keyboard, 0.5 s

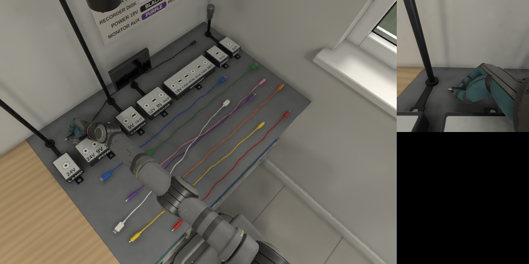R -422 844 392, -65 72 -25, -41 -5 91, 3, tips 14 28 104, 13 49 105, 5 37 58. Base. Camera 1655, 4 90 44, 100 -5 0

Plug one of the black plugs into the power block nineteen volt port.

> d1 r8 x3 thumb 0 2 -1 index 0 -3 -1 middle 0 1 -2
